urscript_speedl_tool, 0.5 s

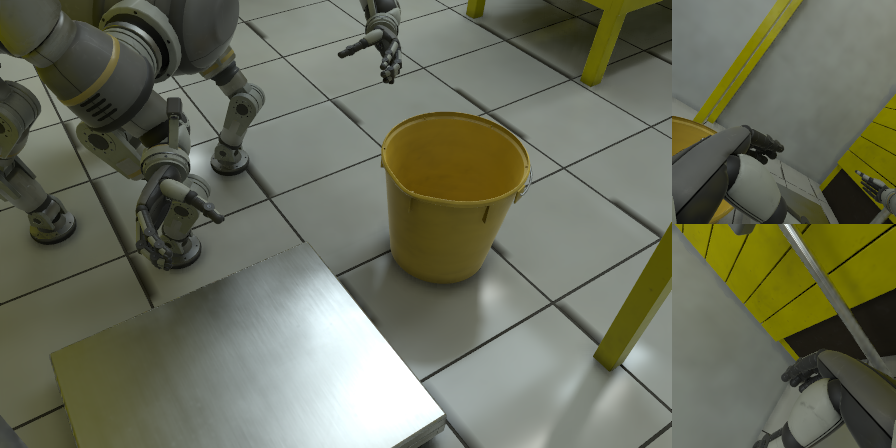R -176 517 499, 75 18 -64, -66 5 -75, 68, tips 13 1 105, 18 80 106, 3 83 105, -10 82 102, -24 83 88. L 53 532 952, -66 13 -74, -74 9 67, 81, tips 13 10 103, 18 -89 104, 3 -89 105, -11 -90 102, -24 -88 86. Camera 941, 0 71 71, 100 -1 0

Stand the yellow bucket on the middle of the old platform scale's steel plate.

speedl(in_tool([0.045, -0.124, 0.100, 0.43, -0.11, -0.56]), a=5) # right
rq_move(27) # right
set_thumb([0.000, -0.032, -0.002]) # right
set_index([0.000, 0.015, -0.001]) # right
set_middle([0.000, 0.004, 0.000]) # right
set_ring([0.000, 0.000, 0.000]) # right
set_little([0.000, 0.000, 0.000]) # right
speedl(in_tool([0.008, 0.088, -0.156, 0.00, 0.00, 0.00]), a=5) # left
rq_move(0) # left
set_thumb([0.000, 0.000, 0.000]) # left
set_index([0.000, 0.000, 0.000]) # left
set_middle([0.000, 0.000, 0.000]) # left
set_ring([0.000, 0.000, 0.000]) # left
set_little([0.000, 0.000, 0.000]) # left
